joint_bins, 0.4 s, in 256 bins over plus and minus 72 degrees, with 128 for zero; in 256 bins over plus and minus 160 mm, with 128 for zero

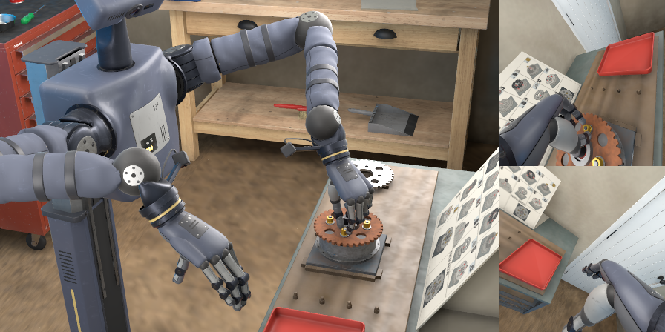R joints 5 107 4 118 -90 58 -147, 469 -396 1105, 0 0 -100, 100 0 0, 96, tips 15 -12 123, 21 106 124, 4 106 125, -13 107 122, -28 104 102. L joints 107 31 -116 105 70 -42 52, 552 40 973, 0 0 -100, -82 57 0, 6, tips 15 -31 124, 16 -62 126, 6 -43 75, -10 -40 66, -21 -39 60. Torso joints 693. Base. Camera 939 -1207 1826, -38 79 -48, 91 42 -4

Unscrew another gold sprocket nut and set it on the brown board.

128 128 128 128 128 128 128 255 128 128 128 128 128 128 128 128 128 128 128 128 128 128 128 127 127 129 129 122 123 140 2 128 127 128 128 131 127 128 128 128 128 128 128 128 128 128 128 128 128 128
